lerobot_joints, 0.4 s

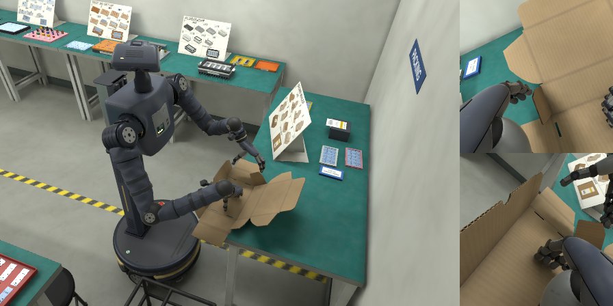R joints 29 20 -30 97 62 -89 -51, 477 -68 817, 2 1 -100, 1 100 1, 77, tips 15 1 124, 21 93 125, 4 93 125, -13 93 122, -28 95 107. L joints 24 20 -26 121 21 -93 46, 503 105 892, -2 -27 -96, -100 -4 3, 96, tips 16 23 117, 21 -117 117, 4 -118 119, -12 -118 115, -28 -114 95. Torso joints 673. Base. Camera 774 -1026 1956, -23 73 -65, 94 34 5
{"right_j1.pos": 29.1, "right_j2.pos": 19.7, "right_j3.pos": -29.8, "right_j4.pos": 97.4, "right_j5.pos": 62.4, "right_j6.pos": -88.5, "right_j7.pos": -50.7, "right_grip.pos": 80, "right_thumb_x.pos": 14.7, "right_thumb_y.pos": 0.8, "right_thumb_z.pos": 124.4, "right_index_x.pos": 21.5, "right_index_y.pos": 92.6, "right_index_z.pos": 125.2, "right_middle_x.pos": 4.0, "right_middle_y.pos": 93.0, "right_middle_z.pos": 125.3, "right_ring_x.pos": -12.6, "right_ring_y.pos": 93.5, "right_ring_z.pos": 121.9, "right_little_x.pos": -27.9, "right_little_y.pos": 94.6, "right_little_z.pos": 107.2, "left_j1.pos": 23.8, "left_j2.pos": 20.4, "left_j3.pos": -26.1, "left_j4.pos": 120.7, "left_j5.pos": 21.5, "left_j6.pos": -93.4, "left_j7.pos": 45.5, "left_grip.pos": 100, "left_thumb_x.pos": 15.7, "left_thumb_y.pos": 23.2, "left_thumb_z.pos": 117.3, "left_index_x.pos": 21.3, "left_index_y.pos": -117.4, "left_index_z.pos": 117.2, "left_middle_x.pos": 4.1, "left_middle_y.pos": -117.7, "left_middle_z.pos": 118.6, "left_ring_x.pos": -12.4, "left_ring_y.pos": -118.4, "left_ring_z.pos": 114.7, "left_little_x.pos": -28.1, "left_little_y.pos": -114.4, "left_little_z.pos": 94.8, "t1.pos": 673.3, "forward.pos": 0.0, "left.pos": 0.0, "turn_left.pos": 0.0}

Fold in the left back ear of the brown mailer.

{"right_j1.pos": 28.4, "right_j2.pos": 19.5, "right_j3.pos": -30.3, "right_j4.pos": 95.6, "right_j5.pos": 62.2, "right_j6.pos": -87.9, "right_j7.pos": -51.9, "right_grip.pos": 78, "right_thumb_x.pos": 15.5, "right_thumb_y.pos": 4.5, "right_thumb_z.pos": 124.5, "right_index_x.pos": 21.5, "right_index_y.pos": 92.8, "right_index_z.pos": 125.1, "right_middle_x.pos": 4.0, "right_middle_y.pos": 95.2, "right_middle_z.pos": 126.2, "right_ring_x.pos": -12.7, "right_ring_y.pos": 94.1, "right_ring_z.pos": 121.9, "right_little_x.pos": -27.9, "right_little_y.pos": 94.5, "right_little_z.pos": 107.4, "left_j1.pos": 29.5, "left_j2.pos": 15.0, "left_j3.pos": -31.7, "left_j4.pos": 117.1, "left_j5.pos": 14.4, "left_j6.pos": -100.6, "left_j7.pos": 49.8, "left_grip.pos": 100, "left_thumb_x.pos": 14.7, "left_thumb_y.pos": 32.2, "left_thumb_z.pos": 111.3, "left_index_x.pos": 21.3, "left_index_y.pos": -125.4, "left_index_z.pos": 111.2, "left_middle_x.pos": 4.1, "left_middle_y.pos": -125.7, "left_middle_z.pos": 112.6, "left_ring_x.pos": -12.4, "left_ring_y.pos": -126.4, "left_ring_z.pos": 108.7, "left_little_x.pos": -29.1, "left_little_y.pos": -121.4, "left_little_z.pos": 87.8, "t1.pos": 672.4, "forward.pos": 0.0, "left.pos": 0.0, "turn_left.pos": 0.0}
